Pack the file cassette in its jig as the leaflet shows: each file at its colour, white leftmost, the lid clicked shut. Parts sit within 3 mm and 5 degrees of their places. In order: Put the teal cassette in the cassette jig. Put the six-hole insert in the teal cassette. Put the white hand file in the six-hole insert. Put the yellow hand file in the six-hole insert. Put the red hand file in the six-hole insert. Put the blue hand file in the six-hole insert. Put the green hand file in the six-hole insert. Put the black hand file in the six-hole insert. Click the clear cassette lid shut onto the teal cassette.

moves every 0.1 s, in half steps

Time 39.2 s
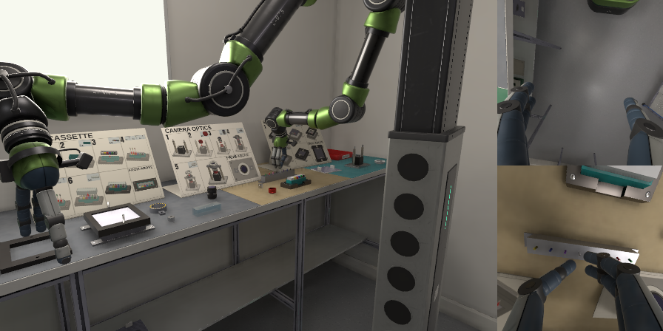C512 R538574609493600499443495418012t500485645i512514646m488514647e594506536 L425549362500600500576500435126t500575645i512426647m488426647e491491408

R502520500
R502526500
R502524500
R502520500
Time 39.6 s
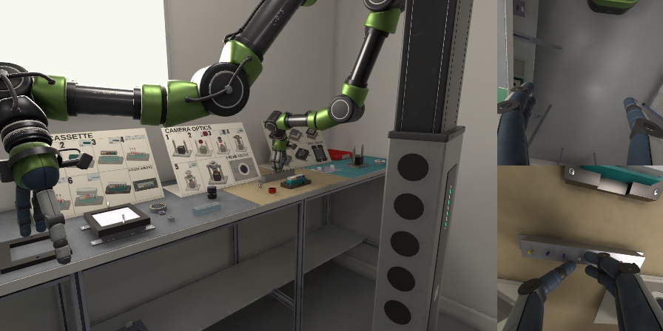C512 R538578609493600499443495418012t500485645i512514646m488514647e593506536 L425549362500600500576500435126t500575645i512426647m488426647e491491408

hold
hold
Rt500499500
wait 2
Rt500504500i500496500m500494499
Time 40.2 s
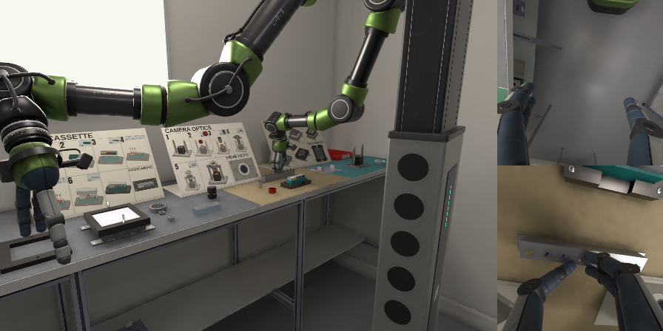C512 R538578609493600499443496418011t500485645i512514646m488514647e593505536 L425549362500600500576500435126t500575645i512426647m488426647e491491408

Rm500494500
Ri500496500
Rt500504500i500495500m500495500
Rt500504501i500495500m500495500
